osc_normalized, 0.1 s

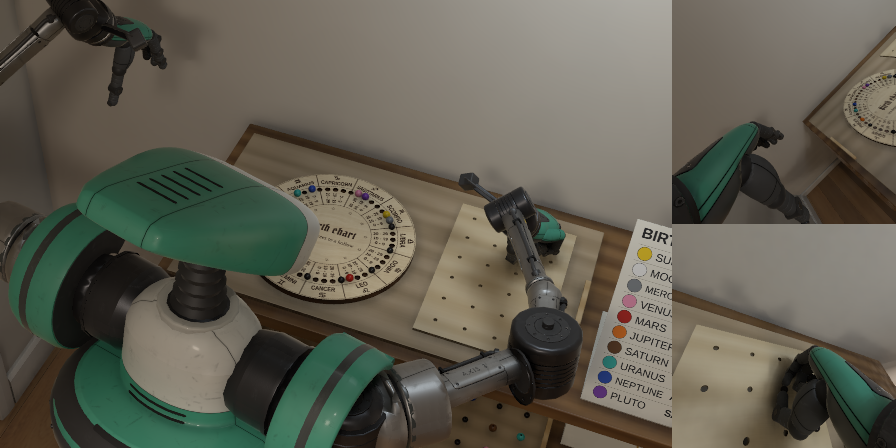R 695 -218 12, 0 1 -100, 96 -27 0, 2, tips 18 33 106, 19 57 108, 6 43 74, -10 40 65, -22 39 60. L 431 397 286, 0 1 -100, -100 0 0, 96, tips 15 12 123, 21 -106 124, 4 -106 125, -13 -107 122, -28 -104 102. Base. Camera -614 -561 1414, 61 33 -72, 53 -85 5

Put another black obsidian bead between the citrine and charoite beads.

[0.000, 0.000, 0.000, 0.000, 0.000, 0.000, 1.00, -0.001, 0.008, 0.002, -0.001, -0.008, 0.001, 0.000, 0.000, 0.000, 0.000, 0.000, 0.000, 0.000, 0.000, 0.000, 0.000, 0.000, 0.000, 0.000, 0.000, 0.000, -1.00, 0.000, 0.000, 0.000, 0.000, 0.000, 0.000, 0.000, 0.000, 0.000, 0.000, 0.000, 0.000, 0.000, 0.000, 0.000, 0.000, 0.000, 0.000]
